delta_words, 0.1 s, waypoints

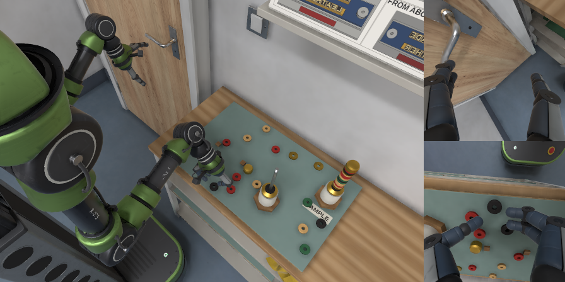R -11 921 446, 5 100 -3, -83 5 55, 35, tips 0 -26 129, 12 25 131, -12 26 131. L -283 778 883, 37 76 54, -3 59 -81, 126, tips 0 75 145, 12 -74 147, -12 -74 147. Base. Camera 1775, -2 83 56, 100 2 0

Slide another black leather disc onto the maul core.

R down 9 close 1t500500500i500500500m500500500 L right 0 tipaway 0 B501500499
